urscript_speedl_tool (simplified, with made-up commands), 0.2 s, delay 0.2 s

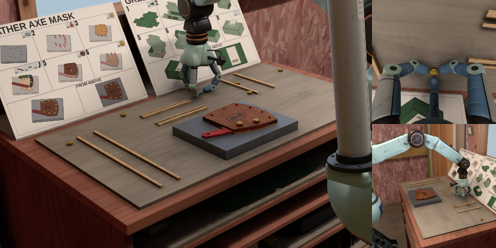R 9 620 1631, 0 100 0, -97 0 -25, 24, tips 0 -20 132, 17 10 133, -17 10 132. Base. Camera 630, -2 40 92, 100 4 0

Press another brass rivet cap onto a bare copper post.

speedl(in_tool([0.000, 0.000, 0.000, 0.00, 0.00, 0.00]), a=5)
rq_move(230)
set_thumb([0.000, 0.010, 0.000])
set_index([-0.013, -0.008, 0.000])
set_middle([0.010, -0.008, 0.000])
set_base([0.000, 0.000, 0.00])
